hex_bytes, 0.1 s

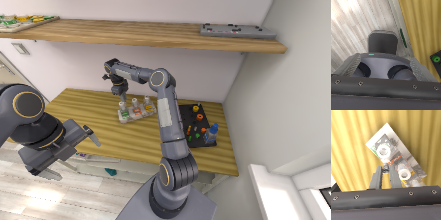R -271 535 590, 0 100 -1, 24 1 97, 15. L -257 362 137, 0 100 0, 59 0 81, 110. Base. Head -54 47. Camera 730, 0 74 68, 100 0 0

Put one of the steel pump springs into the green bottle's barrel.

86D7F880D800800800E3D800800800800800800000800800800800800
